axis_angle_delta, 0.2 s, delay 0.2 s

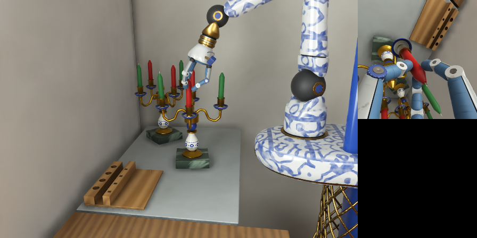R 464 56 1152, 38 11 -92, 92 -3 38, 19, tips 0 -18 146, 14 8 147, -17 9 147. Base. Camera 258 1178 1395, 21 -93 -30, -98 -21 -3

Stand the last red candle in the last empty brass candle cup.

position: -0.1 0.9 5.2; rotation: -0.31 0.95 0.01 2.1; gripper: 3.5; thumb: 0.0 -1.0 0.0; index: 0.9 0.6 0.0; middle: -0.7 0.5 0.0
base: 0.0 0.0 0.0
